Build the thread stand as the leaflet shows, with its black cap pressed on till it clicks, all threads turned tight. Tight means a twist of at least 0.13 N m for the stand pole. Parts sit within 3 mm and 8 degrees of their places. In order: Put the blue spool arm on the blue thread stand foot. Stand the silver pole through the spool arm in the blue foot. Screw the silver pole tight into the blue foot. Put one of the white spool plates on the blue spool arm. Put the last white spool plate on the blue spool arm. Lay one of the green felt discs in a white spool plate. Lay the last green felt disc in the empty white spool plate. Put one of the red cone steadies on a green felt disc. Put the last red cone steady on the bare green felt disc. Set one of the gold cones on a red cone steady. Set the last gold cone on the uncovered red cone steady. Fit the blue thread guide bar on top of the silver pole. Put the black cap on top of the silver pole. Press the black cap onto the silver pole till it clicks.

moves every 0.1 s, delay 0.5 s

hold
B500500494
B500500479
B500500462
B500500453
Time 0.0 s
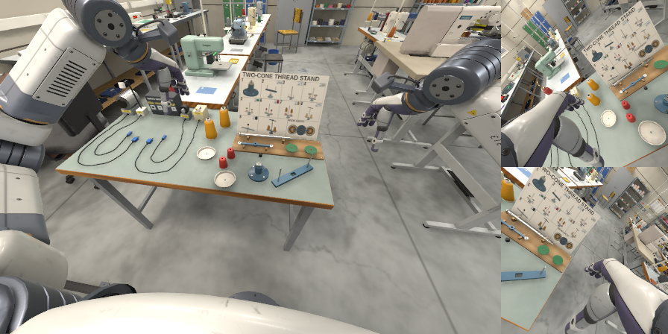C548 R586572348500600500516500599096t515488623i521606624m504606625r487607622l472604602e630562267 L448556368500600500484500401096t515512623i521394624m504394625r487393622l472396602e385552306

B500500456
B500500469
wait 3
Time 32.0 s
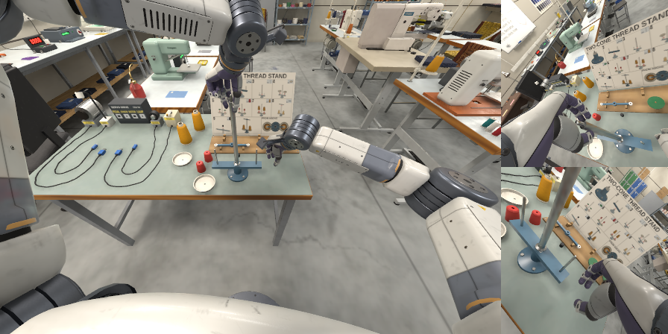C548 R523613364500600500472500596028t515525624i524569626m506568625r490540566l479539560e601573296 L487560368501600501572500431021t515471624i524435625m507436626r490459566l479461559e434495309

L500501499499471500500i500505500m499500500
L501500499499491500500i500505500
Lt500499500i499503500m500502499
Lt501495500i499502499m500505499
Lt501489498i498504498m500507498r500500497l500500498
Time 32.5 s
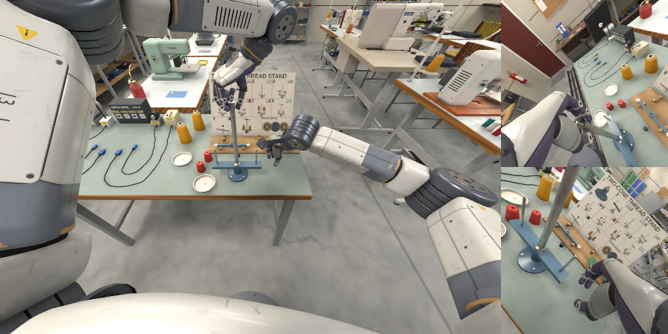C548 R523613364500600500472500596028t515525624i524569626m506568625r490540566l479539560e601573296 L487560367500600501599500515015t515472624i524442625m507442626r490459566l479461559e451501314

Lt502485496i498506497m500508496l501500497
L501500500500507500500t501489497m500506497r500500497
L501500500501527500500m499507497r500500497l501499497e489485491
L501500500501545500500t501489496m499507496
L500500500500554500500i499507497m500508496r500500497l500500498
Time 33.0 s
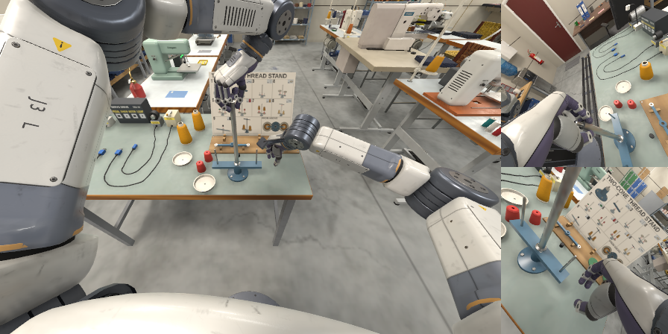C548 R523612364500600500472500596028t515525624i524569626m506568625r490540566l479539560e601573296 L487560367500600500595500531010t515469624i524446626m506443626r490459566l479461559e457504315

L500500500499556500500t499489496m500507497r500500497l500500498e454490493
L500499500500557500500l500500498
L500499500500556499500r500499498l500499498
L500499499500555500500e447504490
L500499499500555500500
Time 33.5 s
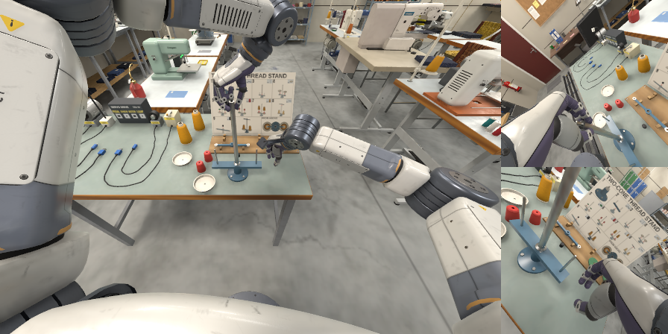C548 R523612364500600500472500596028t515525624i524569626m506568625r490540566l479539560e601573296 L487560367500600500599500487007t517467623i523446625m506444625r490459561l479460555e452499313

L499499499500556499500t498489497i498506498m500506497r499499499l500499499e445519492
L498499499500555499500
L498499499500554499500
L498499500500551499500t497489497r500499499e465531499
L498499501500549499500
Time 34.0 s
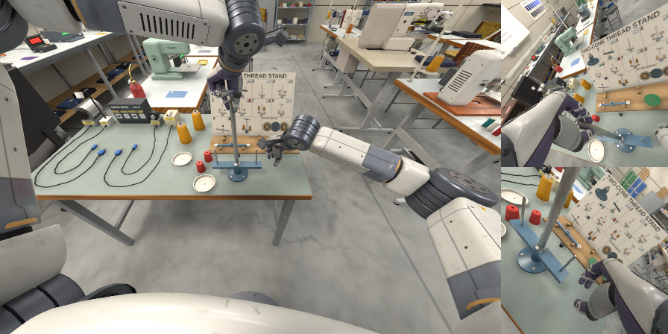C548 R523613364500600500472500596028t515525624i524569626m506568625r490540566l479539560e601573296 L488560367499600499531500405007t517468623i524447625m506445625r491459557l479459552e420499308

L498499501500548499500
L498500501500549499500
L497500501500549500500
L497500502499550500500
L498500502499553500500t496490496
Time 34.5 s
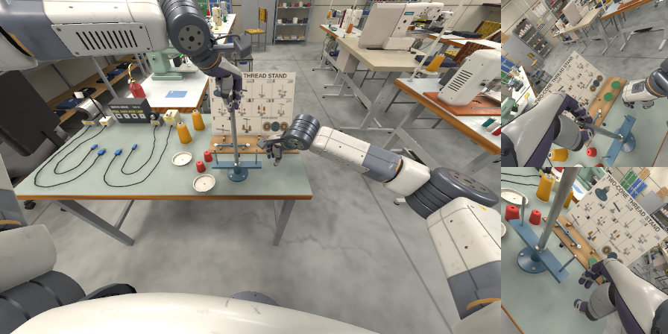C548 R523612364500600500472500596028t515525624i524569626m506568625r490540566l479539560e601573296 L488560367499600500440500420007t517467624i524446625m506444625r490457556l478458551e400513308

L498500502499554499500e535515525
L498500502499555500500
L498499502499556500500
L499500502499556500500e560501521
L499500502499547500500t498495499i499505498m500505498
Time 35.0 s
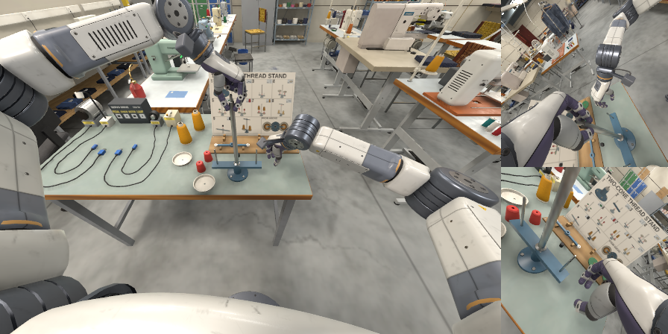C548 R523612364500600500472500596028t515525624i524569626m506568625r490540566l479539560e601573296 L488560367499600501401499488007t517467624i524445626m507444625r490457556l478458551e401526315

L499499502499528501500t500499500i500501500m500501500
L499500502499501501500t500502500i500498500m500498500
L499500501499471501500t501504500i499497500m500496500e471499493
L498500500499451500500t500505500i499497499m500496499
L499500500499444500500t500502500e443497480
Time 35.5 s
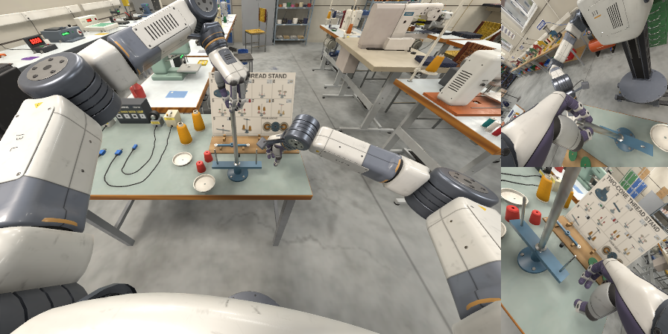C548 R523613364500600500472500596028t515525624i524569626m506568625r490540566l479539560e601573296 L487560367501600501441500581008t515466623i524444626m507443626r490457556l478458551e429531327

L500500500499443500500t500498500
L501500500499442499500e454488474
L500500500500444499500
L500500499500447499500e474475474
L500500499500449499500
